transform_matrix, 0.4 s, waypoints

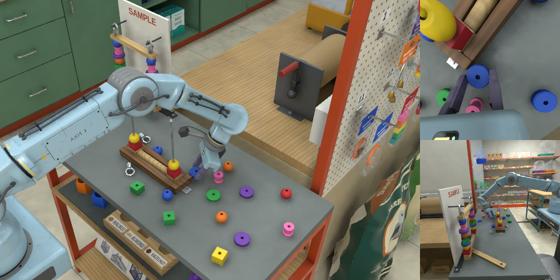R 635 -85 31, -39 31 -87, 63 78 0, 40. Camera -66 -765 963, 57 51 -65, 68 -73 2
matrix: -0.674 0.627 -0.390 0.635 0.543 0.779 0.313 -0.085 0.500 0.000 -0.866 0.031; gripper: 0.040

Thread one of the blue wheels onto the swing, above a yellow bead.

matrix: -0.760 0.469 -0.450 0.629 0.405 0.883 0.236 -0.075 0.508 -0.003 -0.861 0.118; gripper: 0.031
